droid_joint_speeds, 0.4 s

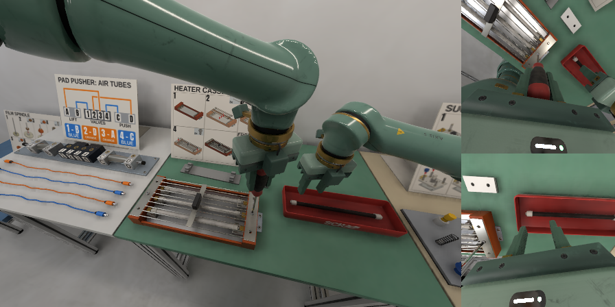R joints 84 65 -72 129 -134 119 25, 393 -272 100, 0 1 -100, -5 -100 -1, 46. L joints 137 -7 -108 93 152 -82 120, 367 -100 196, 0 0 -100, 17 -99 0, 29. Torso joints 282. Base. Head -8 43. Camera 172 -11 472, 73 -10 -68, -13 -99 0

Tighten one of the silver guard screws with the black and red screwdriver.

[0.00, 0.00, 0.00, -0.01, 0.00, 0.00, -0.01, 0.59, -0.03, -0.02, -0.02, 0.00, -0.04, 0.04, 0.01, 1.00, -0.001, 0.000, 0.000, 0.000, 0.00, 0.00]
